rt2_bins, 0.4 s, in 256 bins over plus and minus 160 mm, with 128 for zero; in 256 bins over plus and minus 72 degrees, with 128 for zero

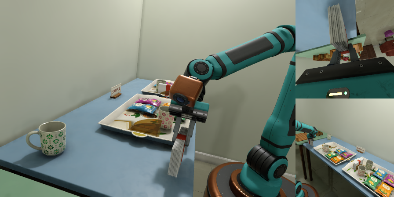R 498 428 111, 7 66 -75, -99 10 0, 25. Camera 506 887 366, 21 -93 -31, -96 -25 11

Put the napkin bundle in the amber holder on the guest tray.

0 130 125 134 128 128 128 203
